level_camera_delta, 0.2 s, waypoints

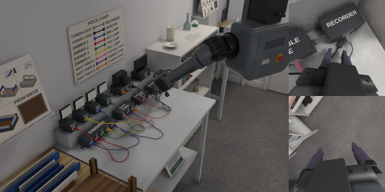R 807 950 2074, 0 100 0, 88 0 47, 94. L 90 1095 1888, -18 83 53, 95 0 32, 33. Base. Camera 1126, 0 51 86, 100 0 0

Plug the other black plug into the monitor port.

R500500500 L496499508500504500500 B500500500
